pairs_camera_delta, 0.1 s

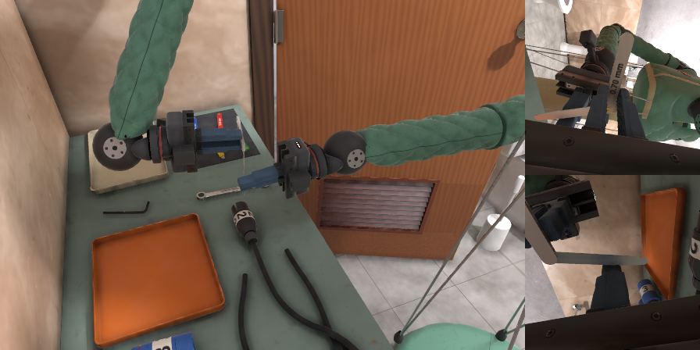R -32 15 733, -94 28 -20, 6 69 72, 0. L -51 -66 739, 98 -7 16, 6 -71 -70, 13. Camera 612, -3 -77 -64

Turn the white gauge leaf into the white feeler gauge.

R: position x=-6 y=-15 z=+33 rotation rx=+0.1 ry=+0.1 rz=-0.2 | L: position x=+0 y=+0 z=+0 rotation rx=-0.1 ry=+0.1 rz=-0.1 grip=-4
